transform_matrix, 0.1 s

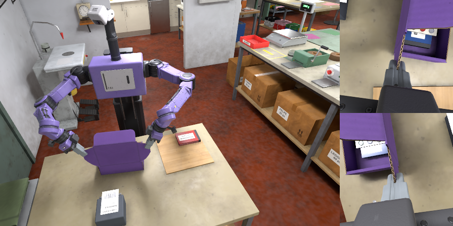R 606 -160 182, 0 50 -87, 100 0 0, 2. L 606 159 183, 0 -50 -87, -100 0 0, 2. Base. Camera 1404 217 962, -80 6 -59, 11 99 -4
right matrix: -0.001 1.000 0.000 0.606 0.868 0.001 0.497 -0.160 0.497 0.001 -0.868 0.182; gripper: 0.002
left matrix: 0.003 -1.000 0.005 0.606 -0.865 -0.005 -0.501 0.159 0.501 -0.003 -0.865 0.183; gripper: 0.002
base: 0.000 0.000 0.000

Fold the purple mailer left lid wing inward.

right matrix: 0.167 0.981 0.096 0.597 0.852 -0.192 0.487 -0.158 0.496 0.000 -0.868 0.182; gripper: 0.000
left matrix: 0.173 -0.979 0.103 0.596 -0.848 -0.202 -0.490 0.156 0.501 -0.003 -0.865 0.183; gripper: 0.000
